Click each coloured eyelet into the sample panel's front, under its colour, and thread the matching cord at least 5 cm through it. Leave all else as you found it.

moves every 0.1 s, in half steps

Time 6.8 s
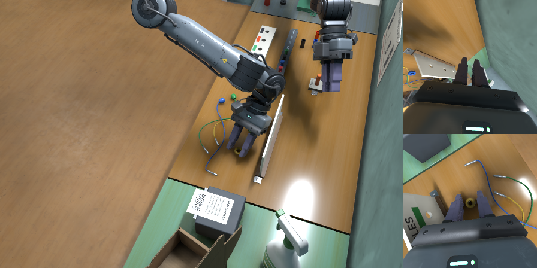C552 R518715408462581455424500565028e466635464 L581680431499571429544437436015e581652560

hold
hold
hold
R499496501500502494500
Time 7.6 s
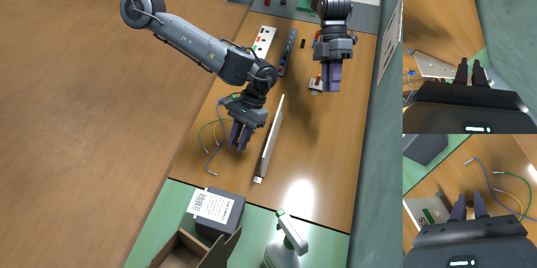C552 R519711409475587457430514570021e459637466 L581680431499571429544437436015e581652560

R508474517499512466500
R512478522500512465500
R514482525499512463500
R516486526499512463500
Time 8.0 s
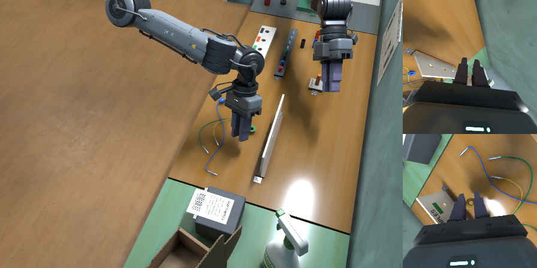C552 R521706414496591458443532576021e448640473 L581680431499571429544437436015e581652560

R517490528500512465500
R519492529500512465500
R518494532499512463500
R518496532499512463500
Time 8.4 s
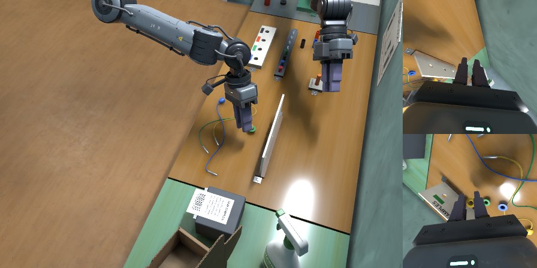C552 R525704421517589458461545580021e437641478 L581680431499571429544437436015e581652560

R519496529499512463500
R521498529499512463500
R521500529499512463500
R523500531499512463500
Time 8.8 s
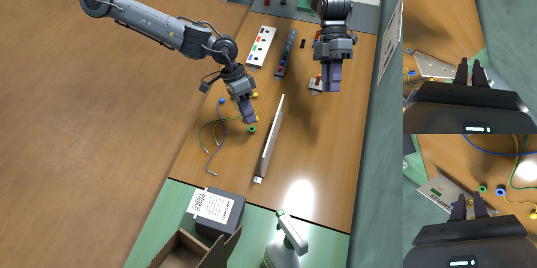C552 R530704427536581455483554583021e428639483 L581680431499571429544437436015e581652560

R521500529499512463500
R523500528500512465500
R526500528500512465500
R527502527497512464500
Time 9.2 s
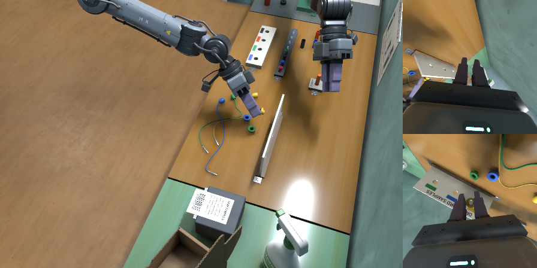C552 R535704434553569451506555583021e425641491 L581680431499571429544437436015e581652560

R529502525497512464500
R530502518500512465500
R531502513500510467500
R522502507500508476500
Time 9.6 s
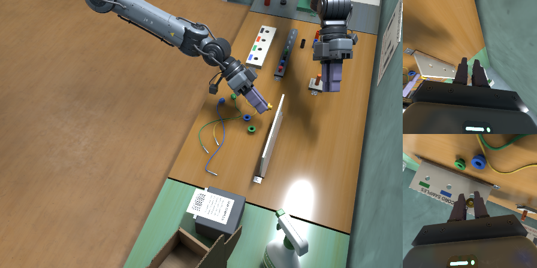C552 R541704437564554446526551582021e427644498 L581680431499571429544437436015e581652560

R515500505499506484500
hold
hold
R500500500500500500500
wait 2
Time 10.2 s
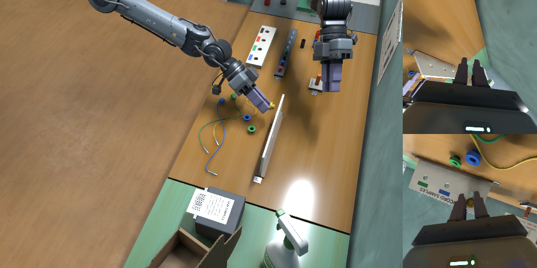C552 R543704438566551444530550581021e428645500 L581680431499571429544437436015e581652560

hold
hold
R500506497
R502512493
R502518487
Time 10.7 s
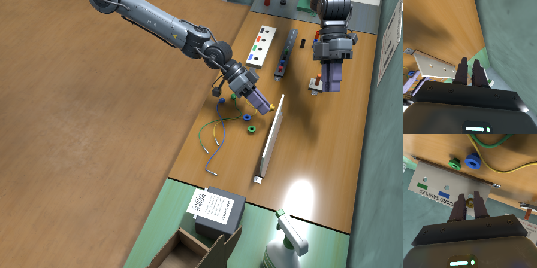C552 R543706437566551444530550581021e429645500 L581680431499571429544437436015e581652560

R503522486
R505518487
R508510490
R510504493
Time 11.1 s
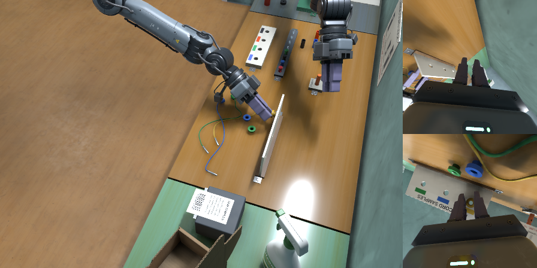C552 R544709434566551444530550581021e432646499 L581680431499571429544437436015e581652560

R512502495
R512500495
R513502493
R510500496
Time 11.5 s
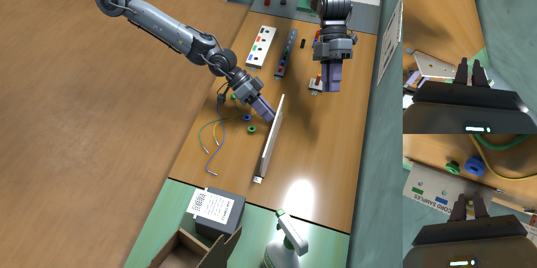C552 R546709433566551444530550581021e434647498 L581680431499571429544437436015e581652560

hold
hold
R512498495
R520494492
R529492490
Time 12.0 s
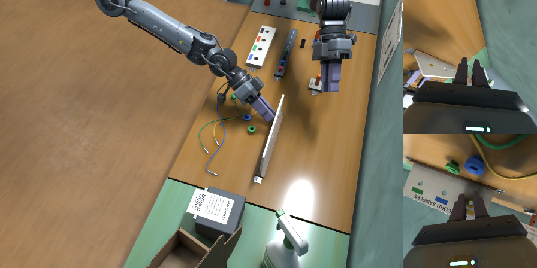C552 R546709433565552444530550581021e435647498 L581680431499571429544437436015e581652560

R535488487
R539488486
R536488486
R524492491497498494500
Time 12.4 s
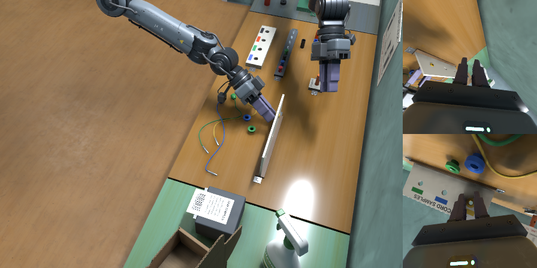C552 R547709433564553444530550581021e435647498 L580680431499571429544437436015e581652560

R509498498
R500502500
R497504503
R497504503
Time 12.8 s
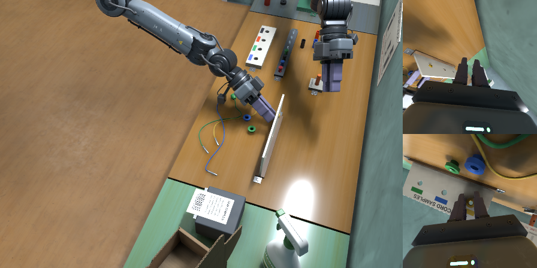C552 R547709433566551444530550581021e434647498 L582680431499571429544437436015e582652560

hold
hold
R496504504500500500513
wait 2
R494504503
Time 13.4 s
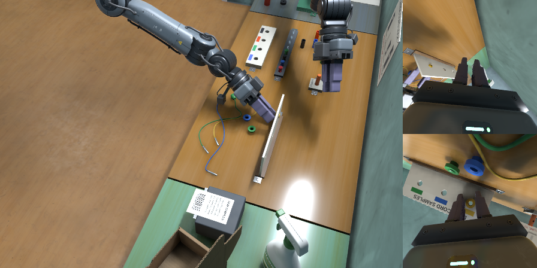C552 R546710434566551445530550581034e434647498 L582680431499571429544437436015e581652560

hold
hold
R499500501500500503500
R496498501500498508500
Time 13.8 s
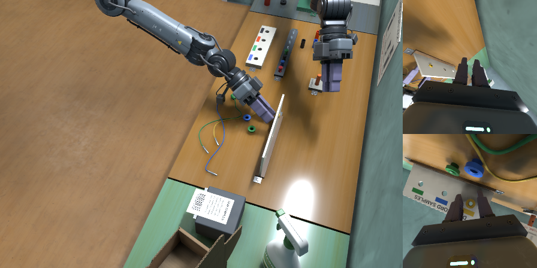C552 R546710434566551444530550581034e434647498 L581680431499571429544437436015e581652560

R491498502501496516500
R487496504502492526500
R486496505503490533500
R484494504503490536500e493488469
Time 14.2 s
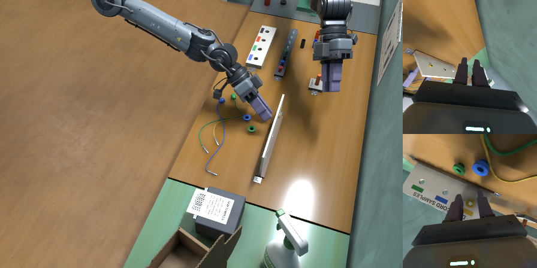C552 R543709434558563448516554583034e432645495 L581680431499571429544437436015e581652560

R483496505503490536500
R483496505503490536500
R481496506503488536500
R484494506503488536500
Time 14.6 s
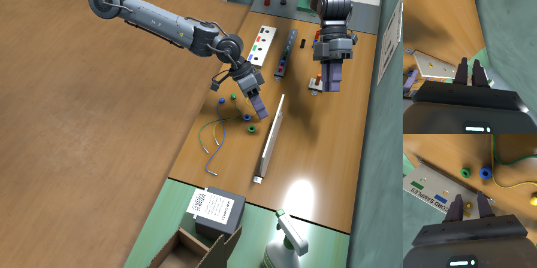C552 R539708436543577453494554584034e432644489 L582680431499571429544437436015e581652560

R483494505501490537500
R486496505501490537500
R484496504503490536500
R483496505504490537500
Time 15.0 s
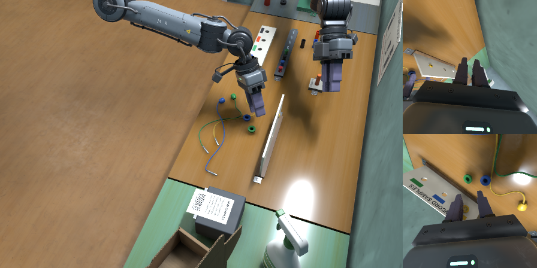C552 R536707437524587457473549583034e437644485 L581680431499571429544437436015e581652560

R483496505504490537500
R484496504503490536500
R484496504501490537500
R486498505501488537500
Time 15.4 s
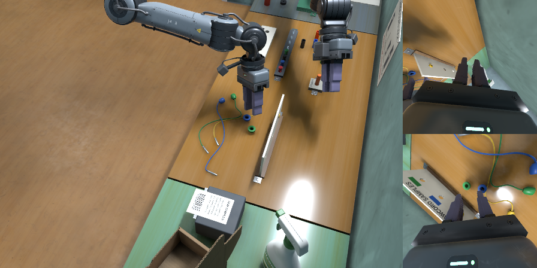C552 R532706437502591459454537581034e445646484 L581680431499571429544437436015e581652560

R484500506503488536500
R484500506503490536500
R486502502501490537500
R489504502501490537500
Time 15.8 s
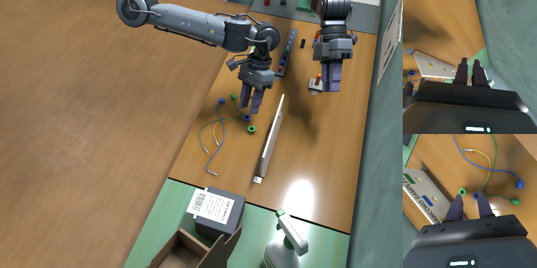C552 R528706438481589459439521576034e453646483 L581680431499571429544437436015e581652560

R490506504503490536500
R494510503503490533500
R497510500502492528500
R497506500502496520500
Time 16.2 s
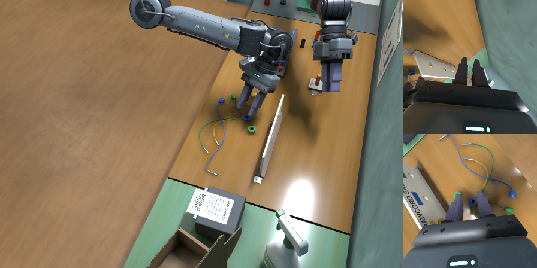C552 R527708439462583458430504572034e462646480 L582680431499571429544437436015e581652560

R500504500501498510500
R500502500
hold
R500500500500500500500
hold
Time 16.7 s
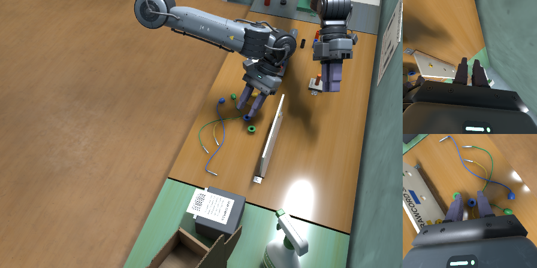C552 R527709439459581458430500571034e464646480 L581680431499571429544437436015e581652560

R500500500
hold
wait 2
R500508500
R499518501
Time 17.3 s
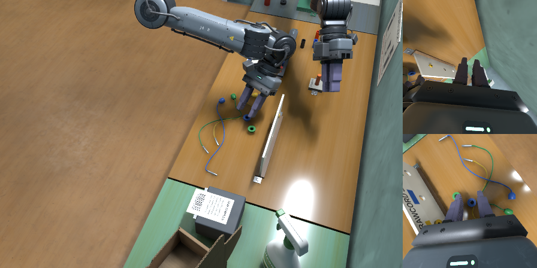C552 R527710439459581458430501571034e464646480 L581680431499571429544437436015e581652560

R500526500
R499528499
R499522499
R500514500
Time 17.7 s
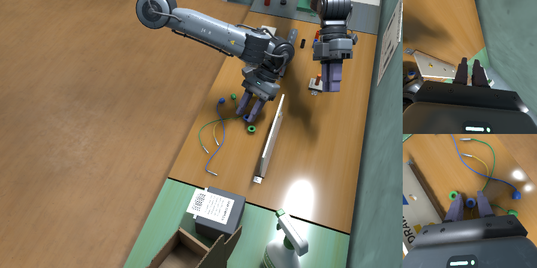C552 R526715439458581458430501571034e465645479 L581680431499571429544437436015e581652560

hold
hold
hold
R500500500500500500466
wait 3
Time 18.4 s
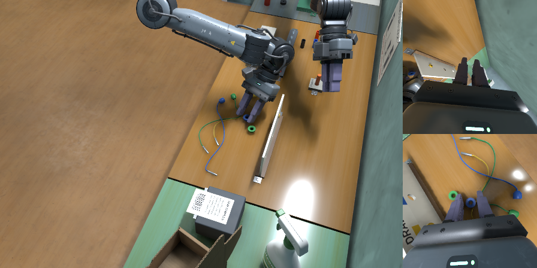C552 R527715439459581458430501571026e466645479 L581680431499571429544437436015e581652560

hold
hold
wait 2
R500498500500500497500
R500496500499502493500
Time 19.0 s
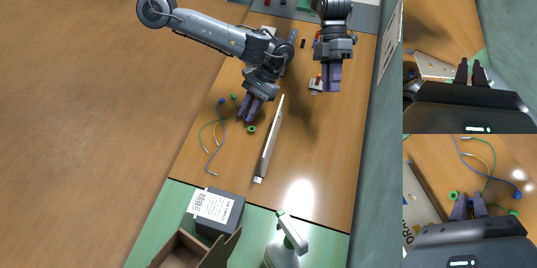C552 R527715439459581458430501571021e465645479 L582680431499571429544437436015e581652560

R497492500499506484500
R499486499500508476500
R499480499499508469500
R500480497497510464500
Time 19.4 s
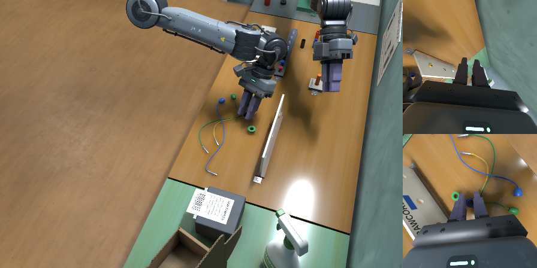C552 R527712439471587460435513575021e457646481 L582680431499571429544437436015e581652560

R499480496497512464500
R500480492497510464500
R502482490497510464500
R502484487499510463500
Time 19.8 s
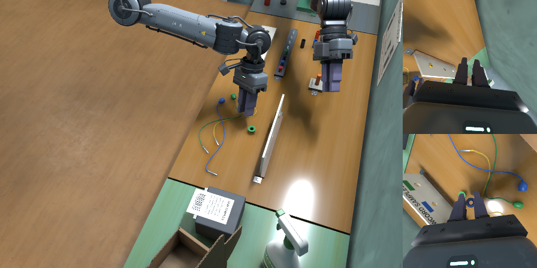C552 R527708437493591460447531579021e445646484 L581680431499571429544437436015e581652560

R503486486499510463500
R502488485497512464500
R505490482497512464500
R505492479497510464500
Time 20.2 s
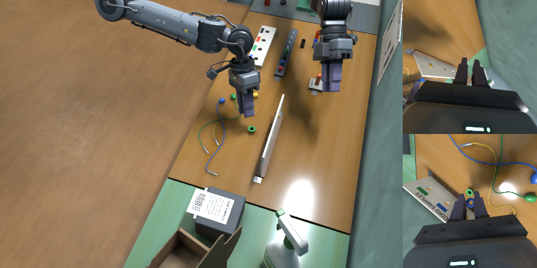C552 R527705434514590458465544583021e436645488 L581680431499571429544437436015e581652560

R505494479496510463500
R507496480496510463500
R508496479497510464500
R509498478499510463500
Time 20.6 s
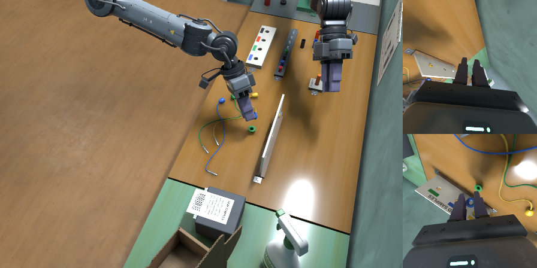C552 R529704429535582455485552584021e429643491 L581680431499571429544437436015e581652560

R511500479499510463500
R511500479497512464500
R512500481497512464500
R515502481497510464500
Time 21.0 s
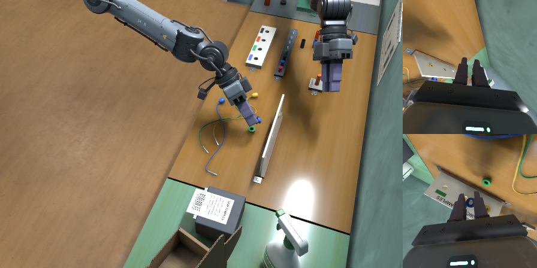C552 R532704424552570450507554584021e427643495 L581680431499571429544437436015e581652560

R516502482497510464500
R518502487499510466500
R515500489498508472500
R513500493498506480500
